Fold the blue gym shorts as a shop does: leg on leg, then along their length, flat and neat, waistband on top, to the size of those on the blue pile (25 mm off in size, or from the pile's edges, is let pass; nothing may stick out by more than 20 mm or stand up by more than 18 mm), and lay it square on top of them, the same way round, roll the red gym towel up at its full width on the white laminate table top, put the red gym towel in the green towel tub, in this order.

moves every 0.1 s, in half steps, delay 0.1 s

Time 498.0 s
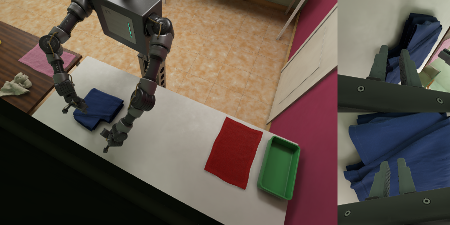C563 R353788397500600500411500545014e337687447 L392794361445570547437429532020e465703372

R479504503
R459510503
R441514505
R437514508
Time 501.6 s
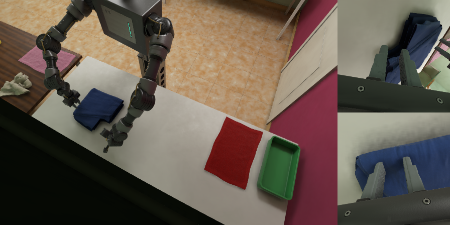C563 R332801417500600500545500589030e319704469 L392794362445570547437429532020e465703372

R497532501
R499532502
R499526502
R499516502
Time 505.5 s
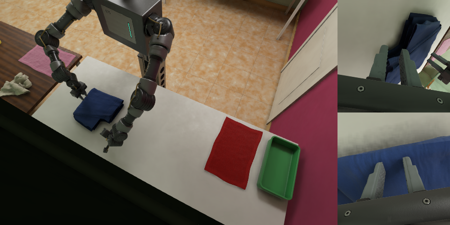C563 R340802435500600500545500589030e312708481 L392794362445570547437429532020e465703372

R500536500
R502522501
hold
R500504500
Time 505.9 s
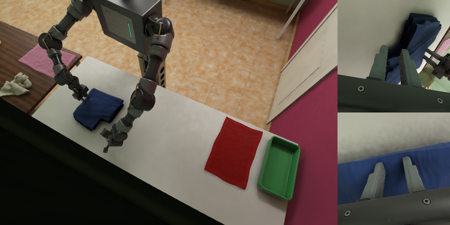C563 R340809435500600500545500589030e313711481 L392794361445570547437429532020e465703372

hold
R500502500
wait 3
R500498500
R500486500
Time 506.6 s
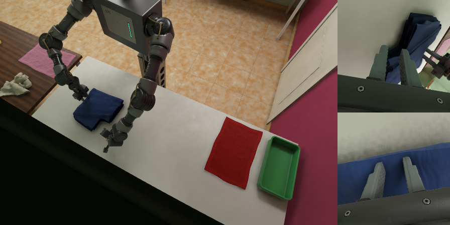C563 R340809435500600500545500590030e313711481 L392794362445570547437429532020e465703372

R500474500
R500466500
R502464501
R505466513
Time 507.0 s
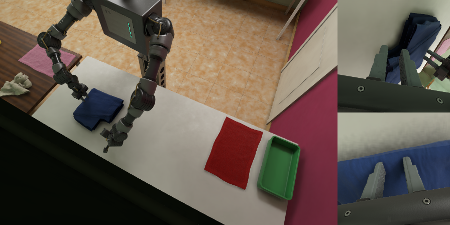C563 R340804435500600500545500590030e311708481 L392794361445570547437429532020e465703372

R514472529
R529482556e482494526
R540494576e481496528
R534512564e489498517
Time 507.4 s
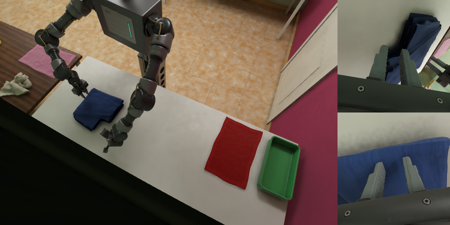C563 R345799443500600500545500589030e308706486 L392794361445570547437429532020e465703372

R518528537e500506507
R507540512
R501546503
R500538500
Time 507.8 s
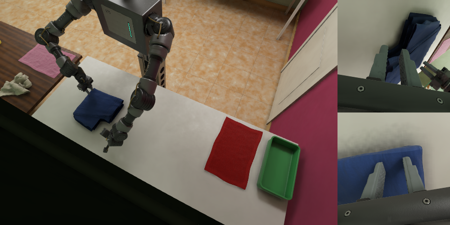C563 R348805450500600500545500589030e309709487 L392794361445570547437429532020e465703372

R500522500
R502510501
hold
hold
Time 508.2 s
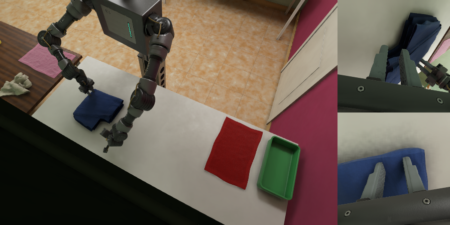C563 R348809450500600500545500590030e310711487 L392794362445570547437429532020e465703372

hold
hold
hold
R500500500
R500498500
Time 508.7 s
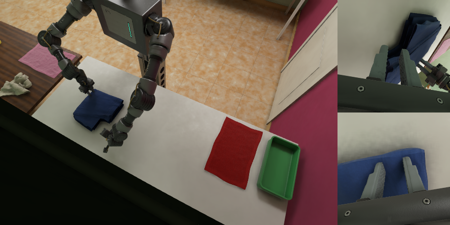C563 R348809450500600500545500590030e310711487 L392794362445570547437429532020e465703372

R500486500
R500474500
R500466500
R501462498
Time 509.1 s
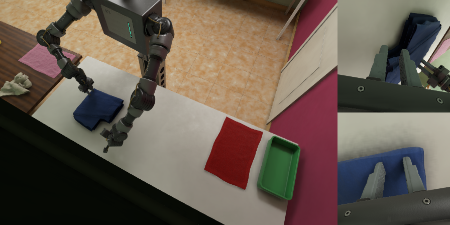C563 R348806450500600500545500590030e309709487 L392794361445570547437429532020e465703372

R512454486
R519450476e502464462
R516464480e504468466
hold
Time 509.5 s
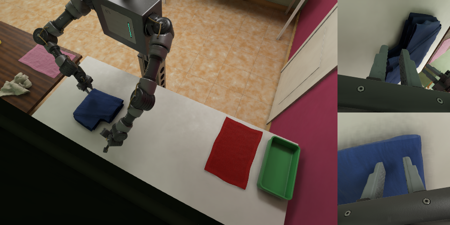C563 R351796446500600500545500589030e308702482 L392794362445570547437429532020e465703372

hold
hold
hold
R513500485500486500500
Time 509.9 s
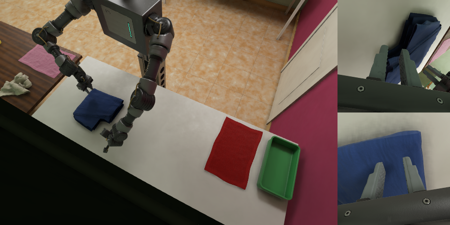C563 R351796446500600500545500589030e308702481 L392794362445570547437429532020e465703372

R526502469500470500497
R532502461500462500500
R530502463500462500500
R530502463500462500500
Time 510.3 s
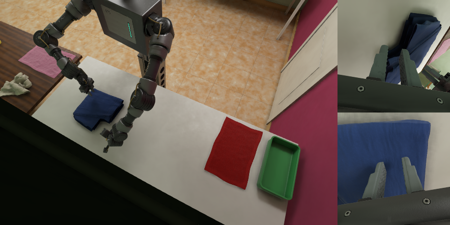C563 R356796439500600500523500597027e313702474 L392794361445570547437429532020e465703372

R529502464500464500500
R528502463500464500500
R530502463500462500500
R530502463498462499497
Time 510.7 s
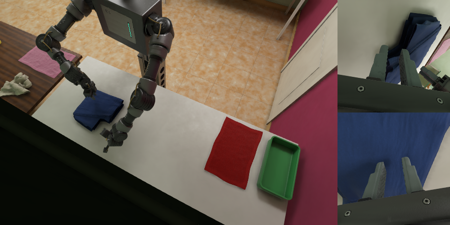C563 R362797432500600501496499600027e320702466 L392794362445570547437429532020e465703372

R530502463498462499500
R528502463500462500500
R528502463500464500500
R530502463500464500500
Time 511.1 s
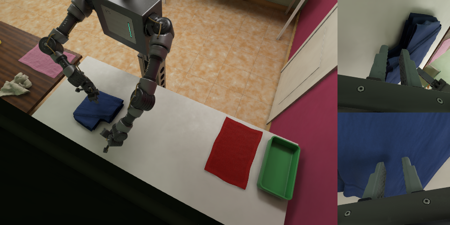C563 R368797424500600501470500595027e327701459 L392794361445570547437429532020e465703372

R530502463500462500495
R530502463500462500500
R530502463500462500500e543488466
R530502463498464499500e543486466
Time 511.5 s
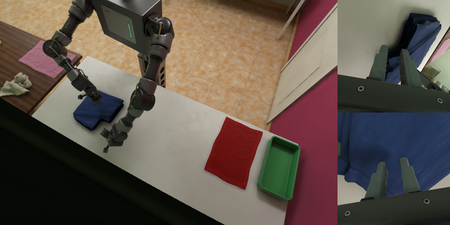C563 R374798417500600501448499586022e333700454 L392794361445570547437429532020e465703372

R529502461497464501500
R529502464500462500500
R530502463500462500497
R530502463500462500500
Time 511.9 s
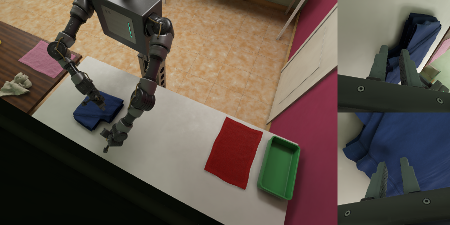C563 R380798409500600501425500566022e345697446 L392794361445570547437429532020e465703372

R529502464499464502500
R530502463498462499500
R526504465498466499500
R515516474500478500500
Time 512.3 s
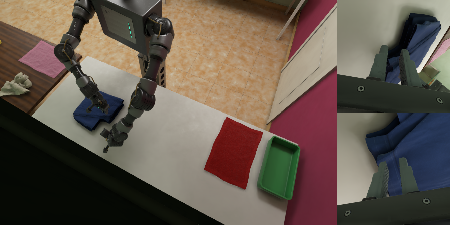C563 R386799401500600500411500545019e356696442 L392794361445570547437429532020e465703372

R503532488
R496540492
R492540490e525540510
R494536491
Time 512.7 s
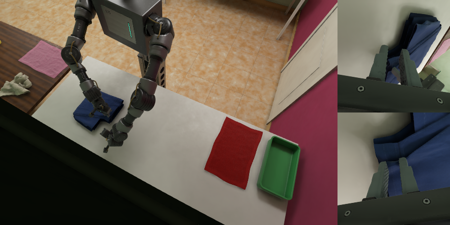C563 R387805399500600501409500542019e361700441 L392794361445570547437429532020e465703372

R498528496500500500497
R499514497497500501508
hold
R498502499500500500500
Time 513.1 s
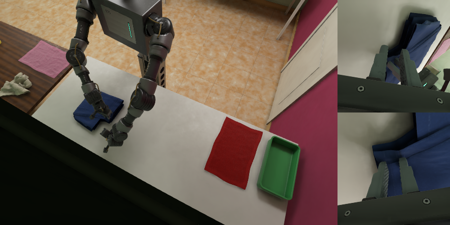C563 R386810398500600500409500542017e364705443 L392794362445570547437429532020e465703372

hold
hold
hold
hold
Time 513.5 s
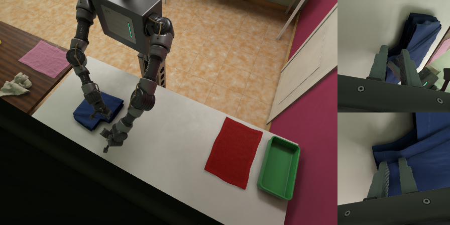C563 R386810398500600501409500542017e365705443 L392794361445570547437429532020e465703372

R499498502
R499486502
R500472500
R500462500
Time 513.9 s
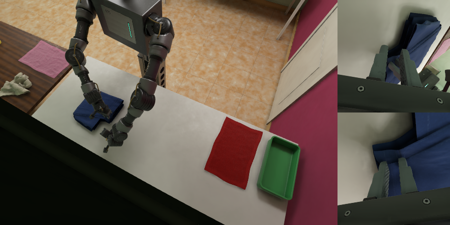C563 R386807398500600500409500542017e363703442 L392794361445570547437429532020e465703372

R497460501500498500509
R482462502500488500500
R462468506500478500513
R431482513500470500500
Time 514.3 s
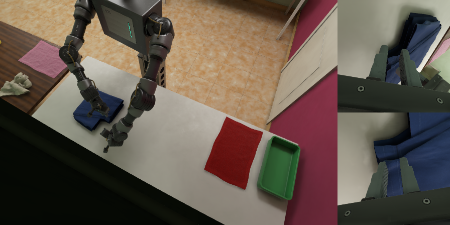C563 R382799398500600500406500534030e356697442 L392794361445570547437429532020e465703372

R412496520501470498500
R432502514501480498500
hold
R500500500500498500500
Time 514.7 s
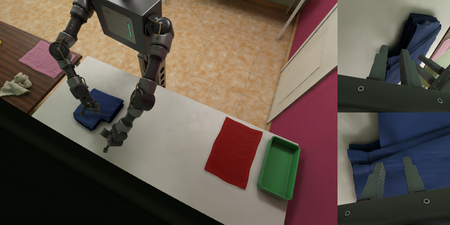C563 R370799401501600500402501520030e346695445 L391794362446570547437429532020e465703372

hold
hold
hold
hold
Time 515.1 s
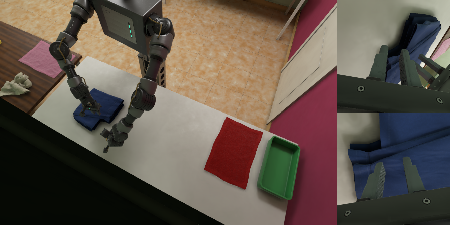C563 R370799400500600500402500520030e347695445 L392794361445570547437429532020e465703372

R497500501
hold
hold
hold
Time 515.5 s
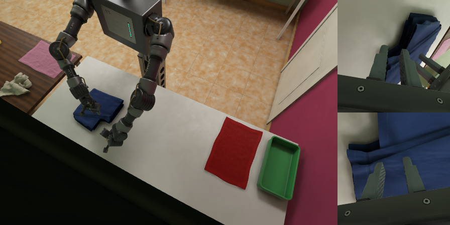C563 R370799400500600500402500520030e347695445 L392794361445570547437429532020e465703372

R499500502
hold
R497508501500498500500
R491522499500494500500
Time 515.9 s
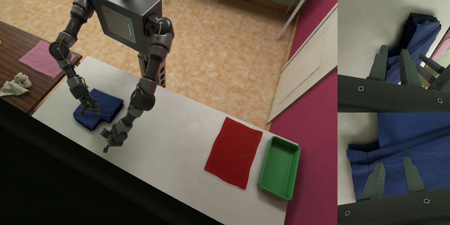C563 R370800401500600500402500520030e347695445 L392794361445570547437429532020e465703372

R488534497500492500500
R490540493
R495538494
R496528495
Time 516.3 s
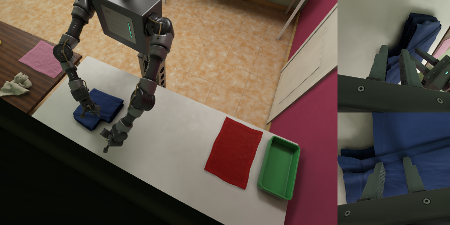C563 R368807400500600501401500516030e351700445 L392794361445570547437429532020e465703372

R498518496
hold
hold
hold
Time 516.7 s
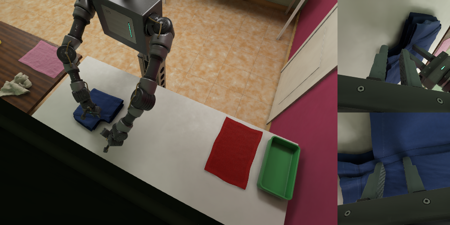C563 R368809399500600501401500516030e352702445 L392794362445570547437429532020e465703372

hold
hold
R500496500
R500484500
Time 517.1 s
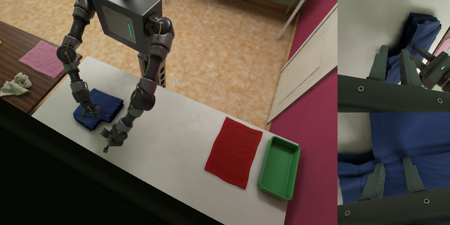C563 R368808399500600501401500516030e352701445 L392794362445570547437429532020e465703372

R498472499
R498466499
R488464504
R464466510
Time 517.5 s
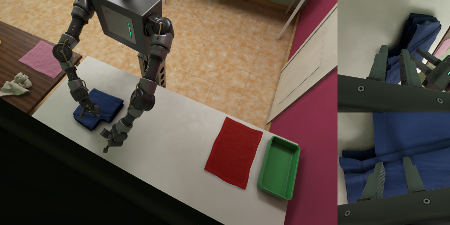C563 R367803399500600500401500516030e349698445 L392794361445570547437429532020e465703372

R435476516
R410492521
R413508521
R443522512
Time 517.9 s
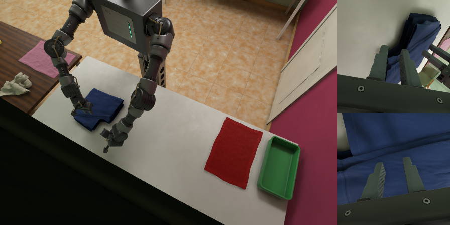C563 R351800403500600500401500516030e337694450 L392794361445570547437429532020e465703372

R475532505
R492538497
R496536495
R498528496
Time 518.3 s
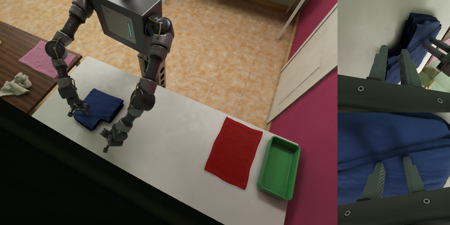C563 R348807403500600501401500516030e339699450 L392794361445570547437429532020e465703372

R498516499
R500508500
R500506500
hold
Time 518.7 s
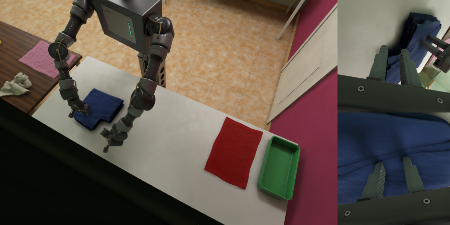C563 R348808403500600500401500516030e341700450 L392794362445570547437429532020e465703372

hold
hold
R500496500
R500482500
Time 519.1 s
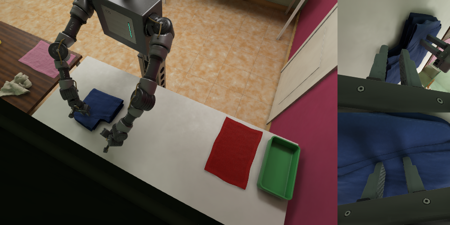C563 R348809403500600501401500516030e341700450 L392794362445570547437429532020e465703372

R500470500
R500464500
R502450497500506500500
R507430490500514500500
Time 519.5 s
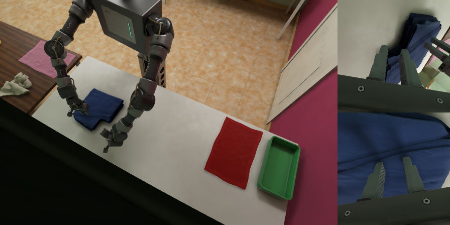C563 R348803403500600500401500517030e337696450 L392794361445570547437429532020e465703372

R511422481500520500500e491446489
R513440477500522500500
R512464482500516500500
R508486491500508500500
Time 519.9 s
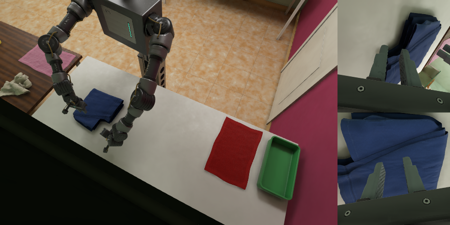C563 R350789398500600500405500531030e335687448 L392794361445570547437429532020e465703372

R502496497
hold
hold
hold
